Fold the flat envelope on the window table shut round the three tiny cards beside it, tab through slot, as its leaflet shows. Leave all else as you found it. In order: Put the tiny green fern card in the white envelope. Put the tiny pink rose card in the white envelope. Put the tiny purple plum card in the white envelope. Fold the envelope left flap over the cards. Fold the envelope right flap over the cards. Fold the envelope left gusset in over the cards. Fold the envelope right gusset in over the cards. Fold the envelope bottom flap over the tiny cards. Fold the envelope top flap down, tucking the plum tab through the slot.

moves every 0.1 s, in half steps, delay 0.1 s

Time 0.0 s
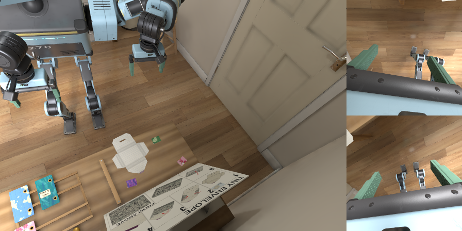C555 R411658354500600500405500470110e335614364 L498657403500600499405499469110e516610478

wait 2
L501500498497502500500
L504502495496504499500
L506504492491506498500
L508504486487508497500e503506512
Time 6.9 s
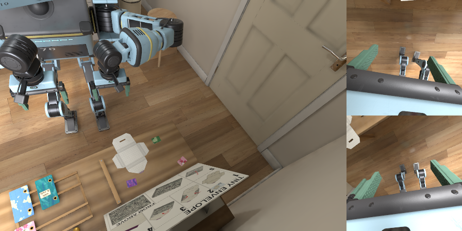C555 R424658350500600500405500468110e348614358 L472674380500600500406500467110e524629436

B528529515
B530532517
B532535518
B533536519
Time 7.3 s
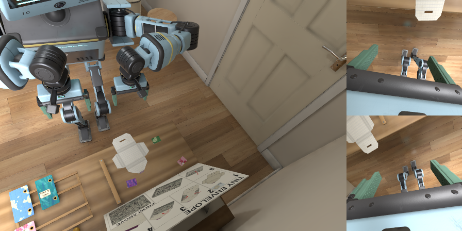C555 R448658345500600500407500463110e372614349 L494674377500600500407500462110e543629436

B534537519
B535538519
B535537519
B533536519
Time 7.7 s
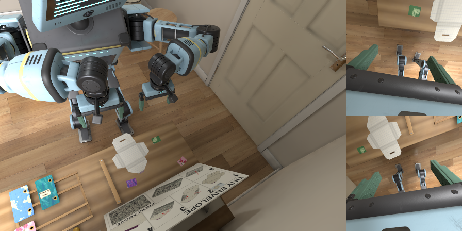C555 R476658340500600500409500458110e400614340 L520674375500600500410499457110e566629436

B532535518
B530533516
B528530515
B525526514
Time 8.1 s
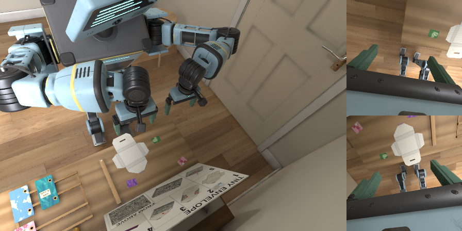C555 R498658337500600500412500453110e425614333 L541674374500600500412499453110e586629438

B521522512
B517519510
B513514507
B509509505
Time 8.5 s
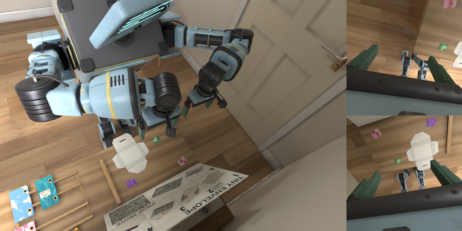C555 R515658336500600500413500450110e440614329 L556674374499600500414499450110e598629440

B505505503
hold
hold
hold
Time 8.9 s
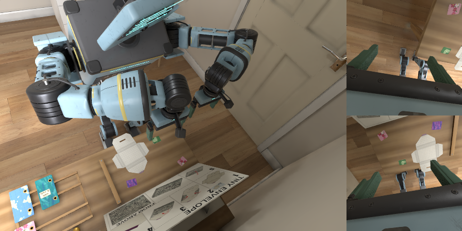C555 R518658336500600500414500450110e442614329 L559674375500600500414499449110e599629440

hold
hold
E497503
E480520
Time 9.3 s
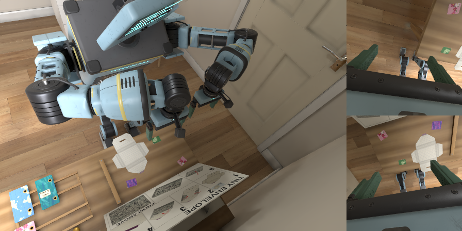C555 R518658336500600500414500450110e442614329 L559674375500600500414500449110e599629440

E454546
E434566
E434565
E455544
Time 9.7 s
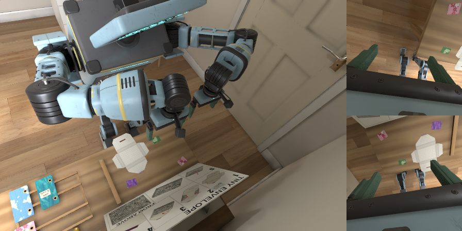C555 R518658336500600500414500450110e442614329 L559674375500600500414500449110e599629440

hold
hold
hold
hold
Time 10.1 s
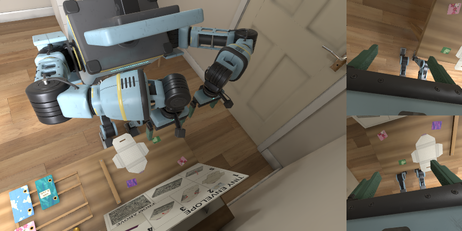C555 R518658336500600500414500450110e442614329 L559674375500600500414500449110e599629440

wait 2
R472522484500500500488 L472520481500500500460
R443544470 L444540461500502500460
R430554461 L432546450500504500460
R432552462 L433546453500502500460e470506430
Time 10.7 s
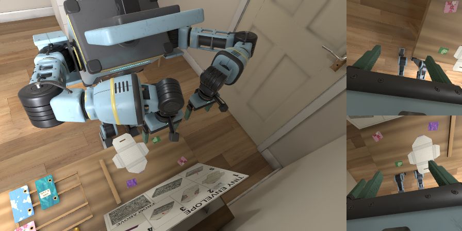C555 R510664332500600500414500450098e432618324 L551680369500600500413500450084e596631429

R434552466 L436546455500502500460
R434552466e433524482 L434546454500502500460
R433552463 L433544453500502500466
R433550463 L434546454
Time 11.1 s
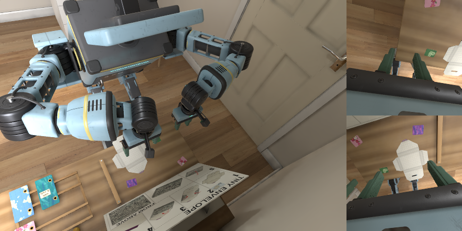C555 R495676324500600500414500450098e416625319 L536690359500600501413500451027e587633414

R435552464 L434546454499502502500
R435552464 L438546456
R433552463e435526500 L451546465498502499500
R438548466 L467542478498502499500
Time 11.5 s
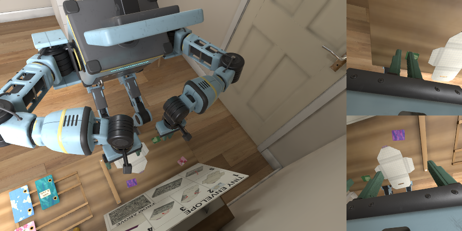C555 R481687316500600501414500450098e402632318 L523700349500600501412500452014e577639401

R462528482 L483524489
hold
R500500500 L502500501
hold
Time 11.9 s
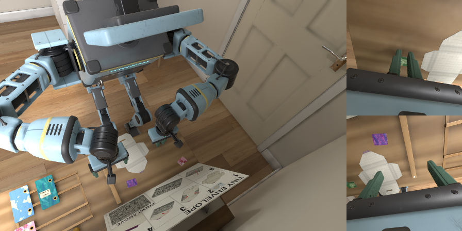C555 R474692313500600500414500450098e397634318 L520705347500600500412500453014e576641399

R500500500500502500500 L500502500
L497514501e500500500
L498526503500498500500
L498526503
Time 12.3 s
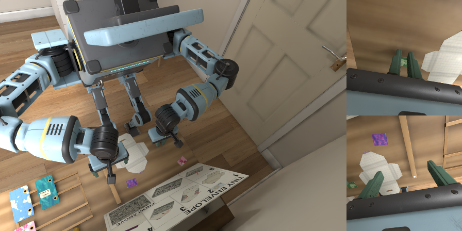C555 R474692313500600500413500450098e397634318 L519707347500600500412500453014e576642399

L499520502
hold
hold
hold
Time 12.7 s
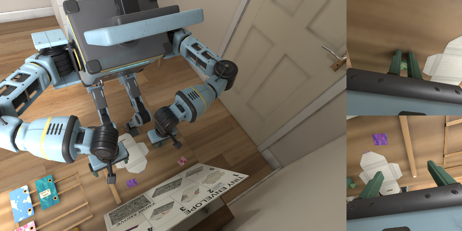C555 R474692313500600500413500450098e397634318 L519709348501600500412500452015e575643399

L496506507
L491504513
L485504526
L482504534
L480504537502496501500
